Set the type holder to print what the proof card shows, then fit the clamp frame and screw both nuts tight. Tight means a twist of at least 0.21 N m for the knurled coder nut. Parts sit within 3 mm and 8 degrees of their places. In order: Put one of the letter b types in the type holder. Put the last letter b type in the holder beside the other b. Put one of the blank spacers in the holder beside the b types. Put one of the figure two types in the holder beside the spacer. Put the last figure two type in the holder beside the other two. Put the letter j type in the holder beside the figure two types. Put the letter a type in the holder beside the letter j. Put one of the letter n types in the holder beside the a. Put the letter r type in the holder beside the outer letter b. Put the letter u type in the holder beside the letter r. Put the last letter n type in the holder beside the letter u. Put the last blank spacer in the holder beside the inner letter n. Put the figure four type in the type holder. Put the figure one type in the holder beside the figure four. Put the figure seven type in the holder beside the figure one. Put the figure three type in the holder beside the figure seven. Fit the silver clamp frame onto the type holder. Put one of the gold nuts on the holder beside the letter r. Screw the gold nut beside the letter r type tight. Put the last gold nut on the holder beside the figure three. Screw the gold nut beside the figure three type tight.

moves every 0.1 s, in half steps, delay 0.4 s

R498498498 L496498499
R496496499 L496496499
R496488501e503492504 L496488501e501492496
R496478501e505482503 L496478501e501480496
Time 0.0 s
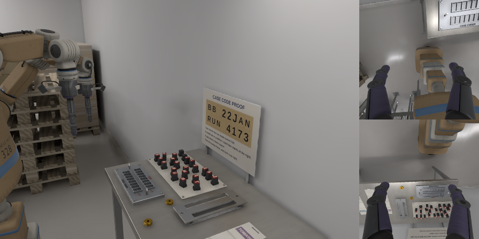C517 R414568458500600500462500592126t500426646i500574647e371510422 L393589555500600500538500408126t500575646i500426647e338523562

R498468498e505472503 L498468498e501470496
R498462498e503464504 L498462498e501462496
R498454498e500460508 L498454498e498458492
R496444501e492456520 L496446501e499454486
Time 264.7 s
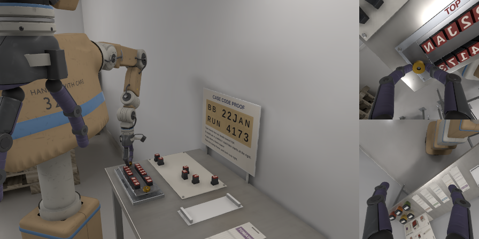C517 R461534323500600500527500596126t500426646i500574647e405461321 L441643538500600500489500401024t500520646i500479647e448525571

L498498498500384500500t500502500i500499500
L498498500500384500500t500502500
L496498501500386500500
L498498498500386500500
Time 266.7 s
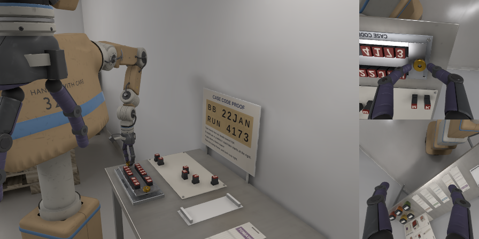C517 R461534323500600500527500596126t500426646i500574647e405461321 L441641538500600499436500577032t500525646i500476647e448524571

L498498498500384500500
L498498498500382500500
L498498500500386500500
L498502500500410500500
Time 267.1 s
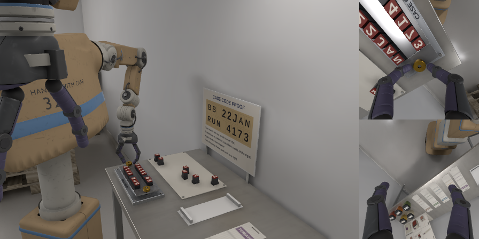C517 R461534323500600500527500596126t500426646i500574647e405461321 L441641538500600500400500501032t500525646i500476647e448524571

L498506500500436500500
L498504498500464500500
hold
hold
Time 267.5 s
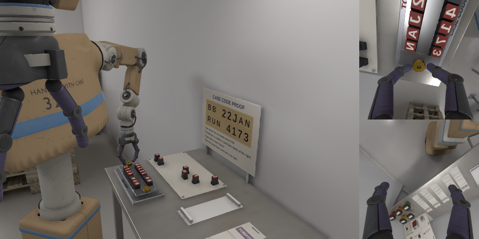C517 R461534323500600500527500596126t500426646i500574647e405461321 L441642538500600500437500422032t500525646i500476647e448524571

L498498500t500494500i500506500
hold
Lt500494500i500506500
Lt500497499i500504499
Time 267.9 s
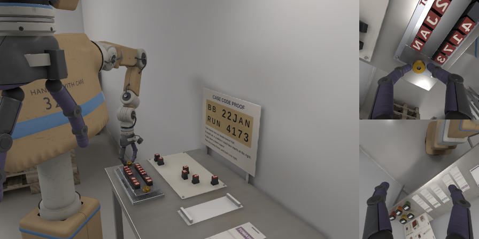C517 R461534323500600500527500596126t500426646i500574647e405461321 L441643538500600500450500413032t500525646i500476647e448525571

Lt500494497i500510496
Lt500490496i500515494
L498498498500508500500t500489496i500515494
L498498498500546500500t500489496i500515495
L496498499500588498500
L498496500500608498500
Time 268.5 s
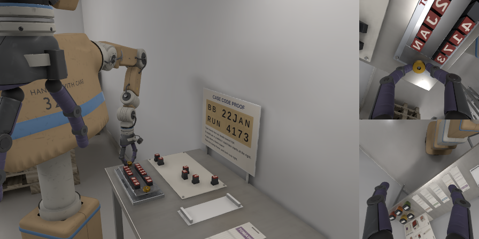C517 R461535323500600500527500596126t500426646i500574647e405461321 L441643538500600500450500413025t500521646i500480647e448525571

L498496500500610500500
L498498500500610500500
L498496500500612500500
L498496500500612500500
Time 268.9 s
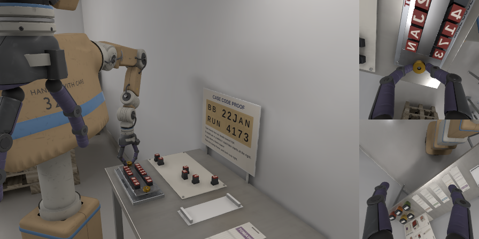C517 R461534323500600500527500596126t500426646i500574647e405461321 L441643538500600500424500435024t500521646i500480646e448525571

L500498500500610498500
L500496500500612498500
L500496500502610500500
L500496500502610500500
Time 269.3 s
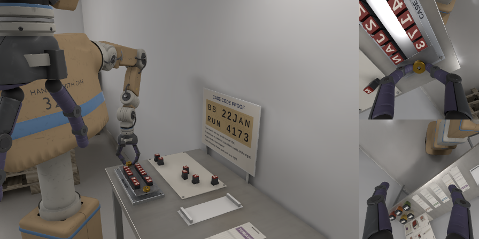C517 R461534323500600500527500596126t500426646i500574647e405461321 L441643538500600499401500513024t500521646i500480647e448525571

L500496498500610498500
L500496498500612498500
L500496498500612500500
L500496498500612500500
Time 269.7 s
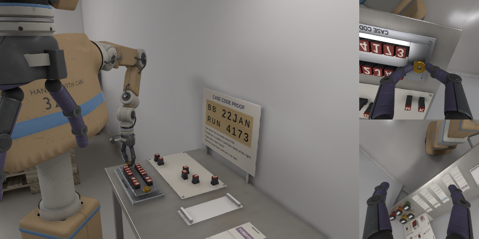C517 R461534323500600500527500596126t500426646i500574647e405461321 L441643538500600500452500588024t500521646i500480647e448525571

L500496498500610500500
L500496498500610498500
L500496498500612498500
L500496498500612500500
